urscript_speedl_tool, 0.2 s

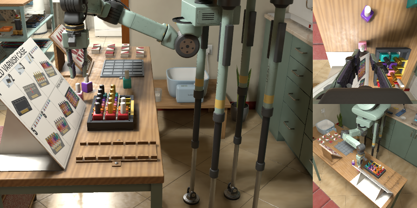R -274 440 1292, 0 100 0, 100 0 3, 27. Base. Camera 562, 0 40 92, 100 -1 0

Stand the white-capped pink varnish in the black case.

speedl(in_tool([0.033, -0.032, 0.039, 0.00, 0.00, 0.00]), a=5)
rq_move(197)
set_base([0.000, 0.000, 0.00])
